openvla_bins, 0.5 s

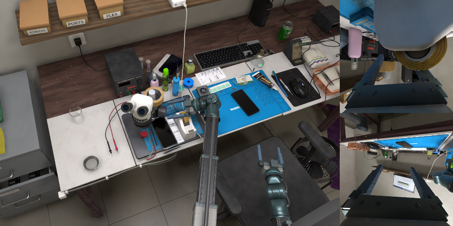R 463 170 1330, 13 -65 75, -99 -14 5, 80. L -1 -15 1483, -91 17 39, -2 90 -43, 74. Camera 2191, 3 -54 -84

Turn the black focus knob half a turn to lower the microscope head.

127 128 128 128 128 128 255 115 131 133 152 149 137 237
